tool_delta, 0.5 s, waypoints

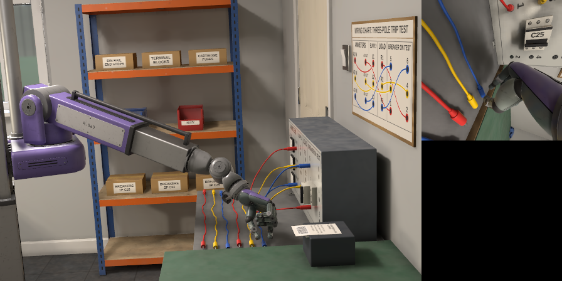R 121 559 1538, 0 75 -67, 100 3 3, 5, tips 15 30 122, 15 65 123, 6 37 86, -9 31 78, -18 32 70. Base. Camera 1391, -1 18 98, 100 5 0

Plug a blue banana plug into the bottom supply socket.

R515500512502500502498t501502500i500500500m500500501r500500500l500501500 B500500500
